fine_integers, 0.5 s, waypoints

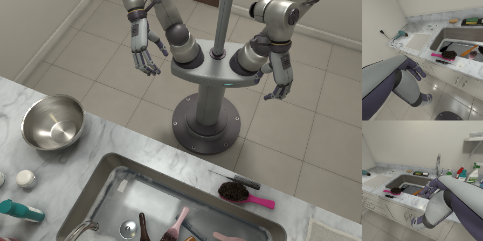R 386 -207 601, 16 57 -80, 98 -19 5, 72, tips 17 10 137, 27 98 139, 5 99 138, -16 101 134. L 430 155 579, -4 -25 -97, -74 -65 20, 49, tips 17 -19 137, 25 -84 138, 6 -84 138, -15 -85 134. Camera 982 -36 1371, -44 -7 -90, -15 99 -1
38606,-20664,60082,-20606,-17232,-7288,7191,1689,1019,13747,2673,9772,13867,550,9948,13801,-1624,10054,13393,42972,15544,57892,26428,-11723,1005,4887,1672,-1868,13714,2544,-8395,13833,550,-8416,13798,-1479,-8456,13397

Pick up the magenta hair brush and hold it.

50381,-15848,50995,-20678,-20829,-12116,7972,1689,319,13648,2673,9972,13767,550,9906,13798,-1664,10103,13395,59161,21549,48709,22850,-17798,-277,4537,1676,-2056,13714,2534,-8191,13833,550,-8253,13798,-1496,-8340,13396
